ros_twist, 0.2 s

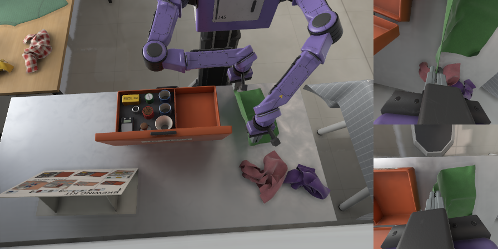R 357 -3 133, -1 1 -100, -15 99 1, 2. L 615 38 136, 12 1 -99, -16 99 -1, 6. Base. Camera 958 -258 1111, -40 2 -92, 7 100 -1

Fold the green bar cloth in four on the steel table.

right_twist: {linear: {x: 0.003, y: -0.023, z: -0.018}, angular: {x: -0.01, y: -0.02, z: 0.00}}
right_gripper: {position: 0.000}
left_twist: {linear: {x: 0.002, y: -0.024, z: -0.019}, angular: {x: 0.00, y: 0.00, z: 0.00}}
left_gripper: {position: 0.004}
cmd_vel: {linear: {x: 0.000, y: 0.000}, angular: {z: 0.00}}
